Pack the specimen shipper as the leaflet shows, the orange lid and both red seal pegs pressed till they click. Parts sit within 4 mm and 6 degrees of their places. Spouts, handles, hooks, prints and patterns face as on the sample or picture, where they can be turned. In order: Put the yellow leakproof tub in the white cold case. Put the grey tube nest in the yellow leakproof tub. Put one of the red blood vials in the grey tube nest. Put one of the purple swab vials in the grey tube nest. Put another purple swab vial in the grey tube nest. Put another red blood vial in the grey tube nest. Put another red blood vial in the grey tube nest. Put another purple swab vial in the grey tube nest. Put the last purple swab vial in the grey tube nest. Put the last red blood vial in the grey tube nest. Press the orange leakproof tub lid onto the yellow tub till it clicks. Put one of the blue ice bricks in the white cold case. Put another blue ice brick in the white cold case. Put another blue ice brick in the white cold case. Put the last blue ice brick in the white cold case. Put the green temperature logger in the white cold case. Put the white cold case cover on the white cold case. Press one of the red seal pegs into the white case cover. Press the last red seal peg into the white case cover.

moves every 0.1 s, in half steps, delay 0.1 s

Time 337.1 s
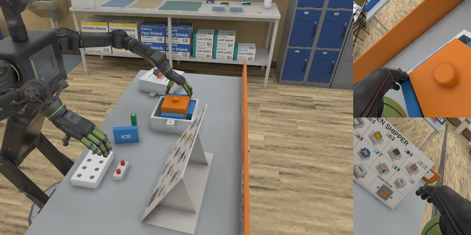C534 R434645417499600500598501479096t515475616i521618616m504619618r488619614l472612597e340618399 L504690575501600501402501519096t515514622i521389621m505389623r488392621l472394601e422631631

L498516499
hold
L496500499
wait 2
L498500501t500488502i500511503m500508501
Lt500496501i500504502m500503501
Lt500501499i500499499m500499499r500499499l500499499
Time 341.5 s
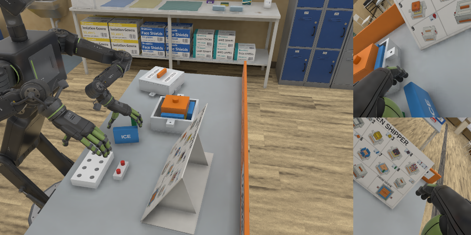C534 R434645416499600500598501479096t515475616i521618616m504619618r488619614l472612597e340618399 L443696514501600501400501491096t515525616i521382617m504382618r488381614l472385594e433645586

L499510502t500497502i500505503m500504503
L499506502t500499501m500504503
R497496503 Lt500501500m500504503
Lt500497500i500503501m500501500
Lt500489503i500507503m500503501r500503502l500503502
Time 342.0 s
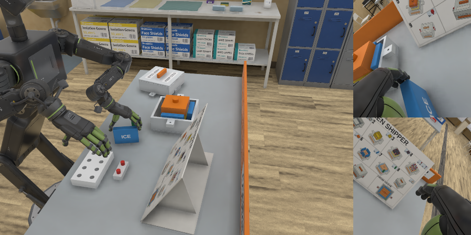C534 R433645416499600500598501479096t515475616i521618616m504619618r488619614l472612597e340618399 L443698514500600502400500491096t515520619i521387620m504386621r488386618l472389597e432646586

Lt500497502i500503502m500503502
Lt500503499i501500500m500499500r500505503l500505504
Lt500494502i500505502m500501500
Lt500484504i500510503m500503500
Lt500479505i500512504m500506501
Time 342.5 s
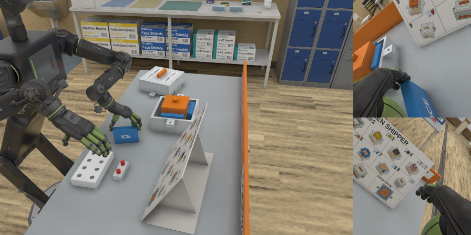C534 R433645416499600500598501479096t515475616i521618616m504619618r488619614l472612597e340618399 L443698514500600502400500491096t515517620i521389621m504388622r488392621l471394601e432646586

Li500512503
Lt501480504i499516505m500507502r500503501l500502501
R499498502 Li499517505m500508502
hold
hold
L497492503
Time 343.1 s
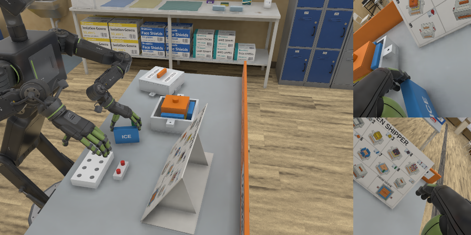C534 R433645416499600500598501479096t515475616i521618616m504619618r488619614l472612597e340618399 L443698514500600501400500491096t515513622i521388621m504389622r488395622l472397603e432646587

L497482503
L502462506498496499500
L507446510498492499500e511470501
L517432522499482498500e518446503
L527426536500474500500e521424506
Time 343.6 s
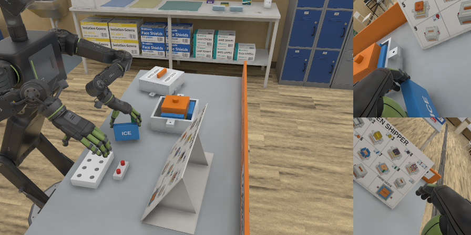C534 R433645416499600500598501479096t515475616i521618616m504619618r488619614l472612597e340618399 L443691515500600500401500489096t516513622i521388621m504389622r488395622l472397603e433643587

L532432543500468500500t499482503i500518506e518424518
L535440548500464500500e513424515
L537448547500464500500e508428514
L537454547500464500500e505432515
Re502500499 L535458546500464500500e501432516
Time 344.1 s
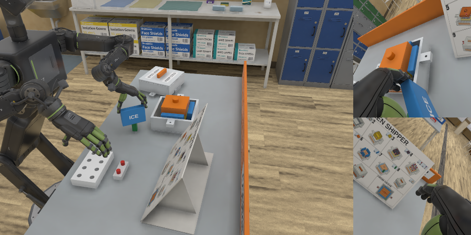C534 R433645416499600500598501479096t515475616i521618616m504619618r488619614l472612597e340618399 L452675526500600500408500460096t516513622i521387621m504389622r488395622l472397603e437624591

L535460546500464500500t498483503i499520506e498434515
L537462545500464500500e495434512
L537464545500464500500e493438511
L535466548499464498500e490442509
L535466548499464498500e490446507
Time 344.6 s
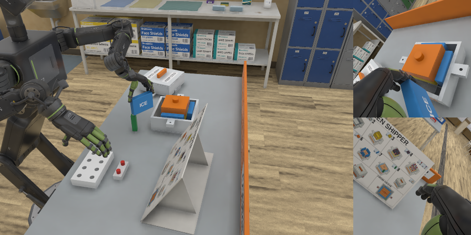C534 R433645416499600500598501479096t515475616i521618616m504619618r488619614l472612597e340618399 L462666537500600499427499432096t515514622i521388621m504389622r488395622l472397603e437606595

L535468548500464500500e489448503
L535472548500464500500e487448498
L535476546500464500500t500483503e489460497
L534478544499464498500e495482497
L537486545499464498500
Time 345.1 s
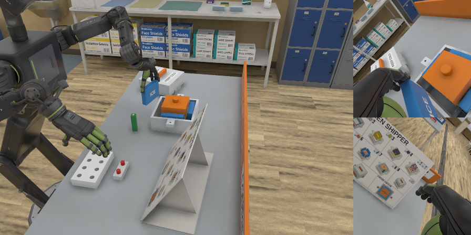C534 R433645416499600500598501479096t515475616i521618616m504619618r488619614l472612597e340618399 L472659550501600498454499411096t515514622i521388621m504389622r488395622l472397603e433593597

L535500546500466500500
L527530540500472500500
L519556530500478500500
L509564516t499484503i499521506m500509502
L502554506e508528491
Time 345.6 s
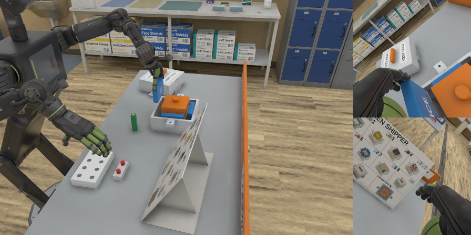C534 R433645416499600500598501479096t515475616i521618616m504619618r488619614l472612597e340618399 L480664560501600498480499402096t515514622i521388621m504389622r488395622l472397603e435598597

L498538501e505518490
L496522501499500498500e504512493
hold
hold
L499496502
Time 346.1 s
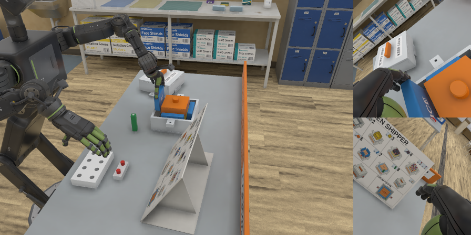C534 R433645416499600500598501479096t515475616i521618616m504619618r488619614l472612597e339618399 L481673560502600499482499402096t515515622i521388622m504389623r488395622l472397603e436603596

hold
hold
L502498501501500502500
L507502502
L509506502501502502500t500484502m500508501
L507510502499502502500
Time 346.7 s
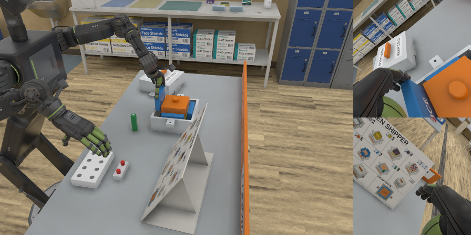C534 R433645416499600500598501479096t515475616i521618616m504619618r488619614l472612597e339618399 L482674560501600499482499402096t515515622i521388622m504390623r488395622l472397603e436603595

L501514502
L497518503
L493522504
L492524502t498486502
L492526502
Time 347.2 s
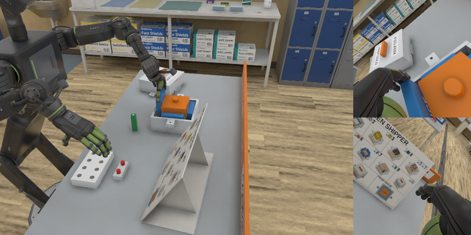C534 R433645416499600500598501479096t515475616i521618616m504619618r488619614l472612597e340618399 L482679560500600498481498402096t516514622i521388621m504389623r488395622l472397603e437606595

L495524504
L497520503i499523506
L499512502
L499506502
Lt497485502i500521505
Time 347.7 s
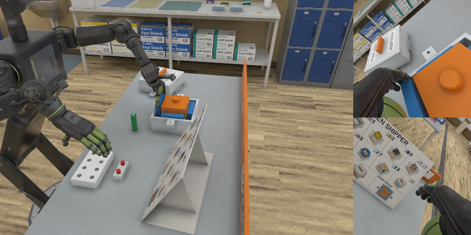C534 R433645416499600500598501479096t515475616i521618616m504619618r488619614l472612597e339618399 L482685560500600498481498402096t516514622i521388621m504389623r488395622l472397603e437610594

hold
hold
L498504501i499522506m500509502
L498514501
L498526501502502499500e502514487
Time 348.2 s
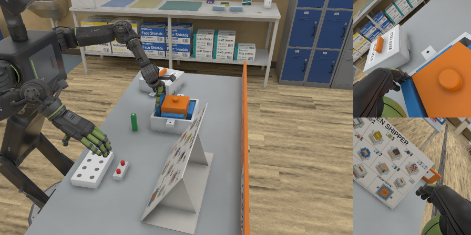C534 R433645416499600500598501479096t515475616i521618616m504619618r488619614l472612597e339618399 L482686560500600498481498402096t515514622i522389621m505389623r488395622l472397603e437611594

L499532502e503514482
L501526502
L499516502t499486502i499523506
hold
hold
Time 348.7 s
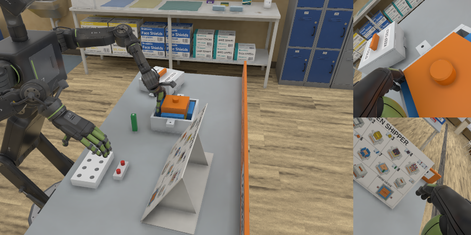C534 R433645416499600500598501479096t515475616i521618616m504619618r488619614l472612597e339618399 L482694560500600499480499402096t515514622i521388621m505389623r488395622l472397603e438614592

L499500502
hold
Lt500489502i499517505m500507501
L499502502t500496501i500506502m500502501
Lt500501500i500499500m500499500r500499500l500499499
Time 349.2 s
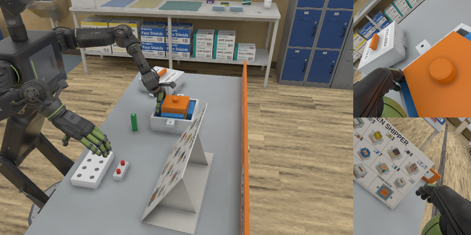C534 R433645416499600500598501479096t515475616i521618616m504619618r488619614l472612597e340618399 L482694560500600500480500402096t515514622i521388621m505389623r488395622l472397603e438614592

Lt499503499i500497498m500497498r500496499l500497498
L499500502t500504499i500496497m500495496r500494497l500494496
L498492501t500512493i500490492m500489491r500491494l500489492
L499482502t498508494i500490491m500492494r500489493l500493495
L499468502t500504496i500493494m500498499r500493496l500496497
L497458503t500499500i500501501m500504504
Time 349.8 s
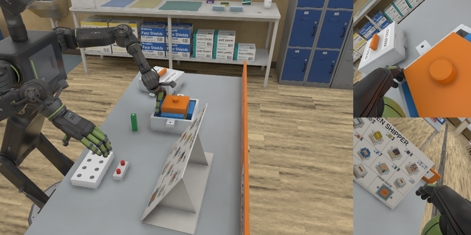C534 R434645416499600500598501479096t515475616i521618616m504619618r488619614l472612597e340618399 L482692560500600499480499402096t515525617i521378614m505378615r488385616l471387596e438613592

L497450503t501498501i500507506
L499452502
L499464502i500505503
L499478502
hold
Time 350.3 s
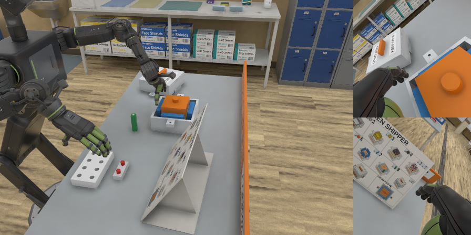C534 R433645416499600500598501479096t515475616i521618616m504619618r488619614l472612597e340618399 L482682560500600499480499402096t515523617i521382617m505382619r488382615l471386595e437608594

hold
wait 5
Li499501501m499502500
Lt501498502i498503503m499520502r500509503l501501501
Lt502495504i496507505m500550492r500543502l502520510
Lt502491505i495510505m502566468r501572477l505555506
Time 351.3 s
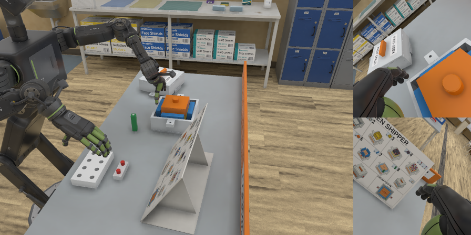C534 R433645416499600500598501479096t515475616i521618616m504619618r488619614l472612597e340618399 L482681560500600499480499402096t515523617i520384618m504388620r488384615l472386595e437607594

Lt499491505m502550456r502562456l507571478
Li498505502m502523469r502533452l505550457
Lr501508473l503520462
Lm500501494r501501493l500502480
Lr500500498l500500494
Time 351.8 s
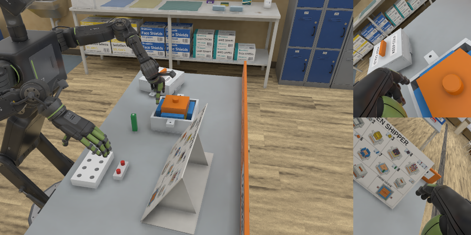C534 R433645416499600500598501479096t515475616i521618616m504619618r488619614l472612597e340618399 L482681560500600499480499402073t515512623i515394624m506456579r490460570l479461567e437607594

L497498503500502500500t500484502i499512502r500500497l500500497
L494496502500504500500t500489502r500500497
L491494498500508500500t500487501i500513501
L486496494500514500500t500491500i500511500
L481498491500522500500t500492499i500510499e497486505
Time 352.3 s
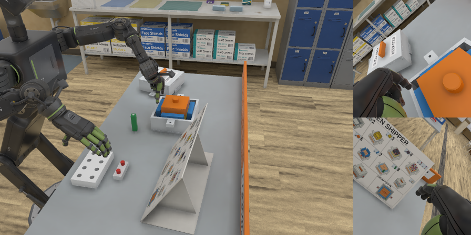C534 R433645416499600500598501479096t515475616i521618616m504619618r488619614l472612597e340618399 L481680559500600499477499403053t515500625i515407626m506456575r490460566l478461560e437607595

L475500487500528500500t500491499i500510499
L472502483500532500500t500491500i500505500
L468504483500536500500t500496500i500505500
L468504484500538500500t500497500i500504500
L470504484500536500500t500498500i500504500
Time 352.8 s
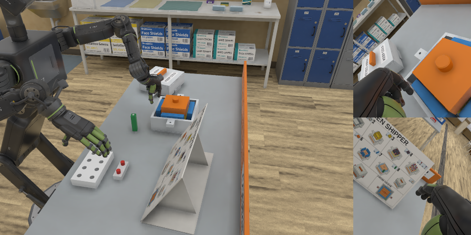C534 R433645416499600500598501479096t515475616i521618616m504619618r488619614l472612597e340618399 L475681555500600500452500412034t515486625i515420625m506456575r490460566l478461560e436604597

L470506484500536500500t500497500
L468506483500536500500i500503500m500500499
L468506483500536500500t501490499i501511499m500500497r500500498l501499498e497490505
L470506482498536501500t500495500i500505500m500500499r500500499l501499499
L470506482498536501500t500501500i500497500m500500501r500500501l501500500
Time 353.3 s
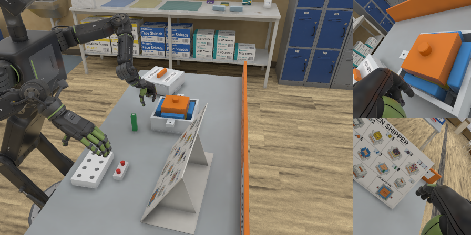C534 R433645416499600500598501479096t515475616i521618616m504619618r488619614l472612597e340618399 L467683550500600500425500433026t515482624i515426625m506456573r490460566l479461559e435602600

L470506484500536500500r500500501l500500501
L468506484500536500500
L468506483500536500500
L468506483500536500500e499494502
L470506482500536500500
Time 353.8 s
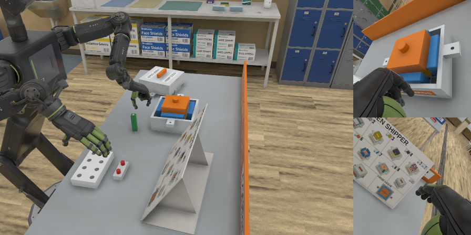C534 R433645416499600500598501479096t515475616i521618616m504619618r488619614l472612597e340618399 L459685545500600501407500462028t515483624i515423625m506456574r490460566l479461559e435602602

L470506484500536500500
L471506486498534501500
L473506487498530501500
L478504490500526500500
L483502493500518500500
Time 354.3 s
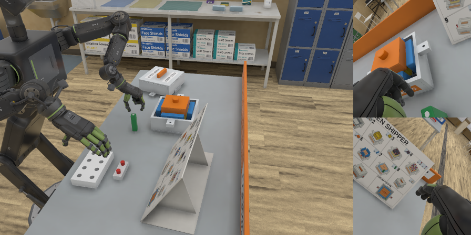C534 R433645416499600500598501479096t515475616i521618616m504619618r488619614l472612597e340618399 L452687540500600501400500493028t515483624i515423625m506456574r490460566l479461559e434601604

L490500495500512500500e499496498
L493500498e500496494
hold
hold
hold
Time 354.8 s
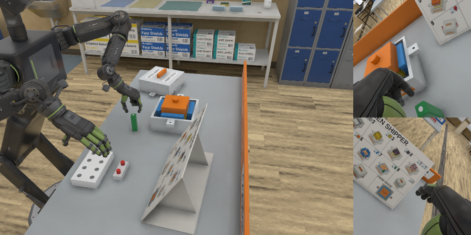C534 R433645416499600500598501479096t515475616i521618616m504619618r488619614l472612597e340617399 L449688538500600501400500503028t515483624i515423625m506456574r490460566l479461559e434601604

hold
L499508502498500499500
L499520502t500493500i500505500
L499526502t500487500i500511500
L499522502t500487500i500511500
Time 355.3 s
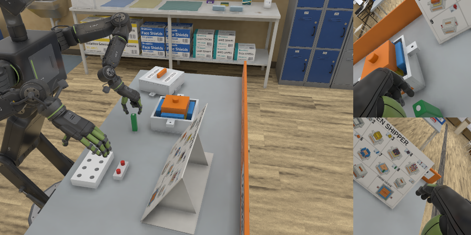C534 R433645416499600500598501479096t515475616i521618616m504619618r488619614l472612597e340617399 L449691538500600500400500503024t515480624i515426625m506456574r490460566l479461559e435603604

L499516502t500489500i500511500
L499508502t500496500
Lt501496499i501504499m500500499r500500499l500500499
Lt501490496i501508497m500500497r500500497l500500497
Lt502486495i502511496l501500497
